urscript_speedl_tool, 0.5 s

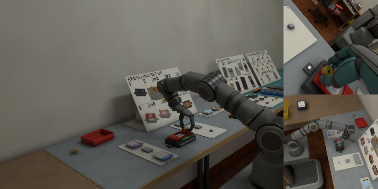R 184 436 1162, 0 100 0, 74 0 -67, 21, tips 13 22 105, 18 56 106, 3 56 105. Base. Camera 487, -1 23 97, 100 5 0

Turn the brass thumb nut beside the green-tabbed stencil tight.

speedl(in_tool([0.001, -0.001, -0.026, -0.01, 0.00, -1.98]), a=5)
rq_move(150)
set_thumb([-0.001, -0.008, 0.000])
set_index([-0.002, 0.012, -0.002])
set_middle([0.000, 0.009, 0.000])
set_base([0.000, 0.000, 0.000])
